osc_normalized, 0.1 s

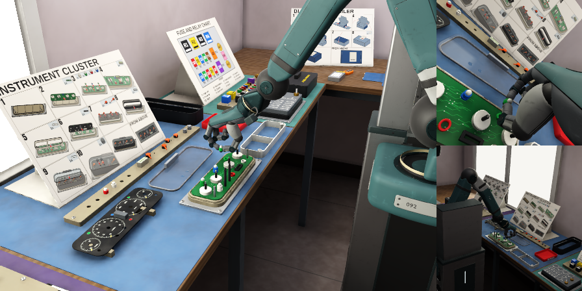R 28 -480 49, 0 -7 -100, -10 -99 7, 1, tips 18 35 106, 19 57 107, 6 45 62. Base. Camera 882 -98 514, -82 -38 -43, -41 91 -1

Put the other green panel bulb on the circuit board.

[-0.013, 0.016, -0.028, -0.001, -0.005, -0.004, 1.00, 0.000, 0.000, 0.000, 0.000, 0.000, 0.000, 0.000, 0.000, 0.000, 0.000, 0.000, 0.000]
